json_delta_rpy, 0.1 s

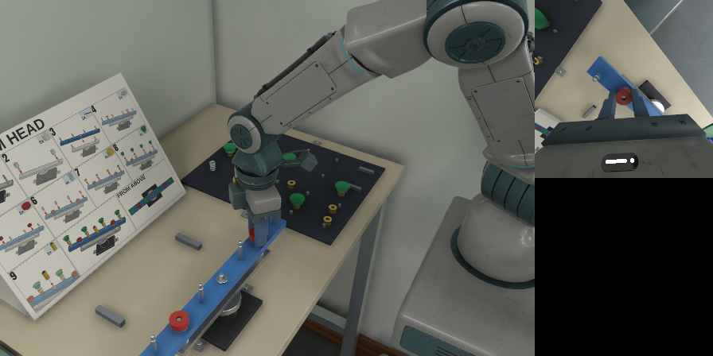R 443 189 108, -1 -1 -100, -76 65 0, 27. Base. Camera 97 761 738, 40 -69 -60, -86 -51 2

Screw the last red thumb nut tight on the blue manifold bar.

{"arm": {"rotation": {"roll": 0.0, "pitch": 0.0, "yaw": 6.9}, "grip": 0.34}}
